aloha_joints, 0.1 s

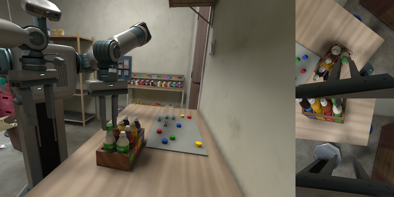R joints 105 40 -92 137 -77 87 -108, 410 -156 978, 0 0 -100, 40 -92 0, 60. L joints 114 11 -115 96 -67 69 54, 583 -6 952, 0 0 -100, -36 -93 0, 27. Torso joints 646. Base. Camera 978 -325 1180, -56 79 -24, 81 59 4
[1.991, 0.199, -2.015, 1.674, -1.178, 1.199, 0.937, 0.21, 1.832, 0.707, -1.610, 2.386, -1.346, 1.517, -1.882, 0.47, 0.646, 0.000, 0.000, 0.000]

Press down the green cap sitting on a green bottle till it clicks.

[1.980, 0.193, -2.031, 1.679, -1.190, 1.178, 0.944, 0.00, 1.831, 0.707, -1.611, 2.387, -1.348, 1.516, -1.882, 0.47, 0.647, 0.000, 0.000, 0.000]
